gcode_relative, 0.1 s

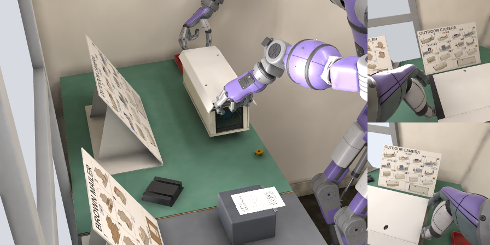R 479 -310 118, 1 42 -91, 99 -11 -4, 54, tips 13 14 124, 22 85 125, 6 82 125, -10 40 62. L 480 96 118, 2 -42 -91, -99 -11 3, 61, tips 11 -10 125, 22 -85 125, 6 -87 125, -10 -41 64. Base. Camera 900 1457 959, -17 -83 -53, -97 23 -6

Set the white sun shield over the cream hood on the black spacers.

T1 G91 G1 X0.0 Y-0.5 Z-1.7 A0.0 B0.0 C0.0 S57.6
T1 M100 (thumb) 0.4 -1.1 0.1
T2 G91 G1 X-0.5 Y0.1 Z-1.6 A0.0 B0.0 C0.0 S63.2
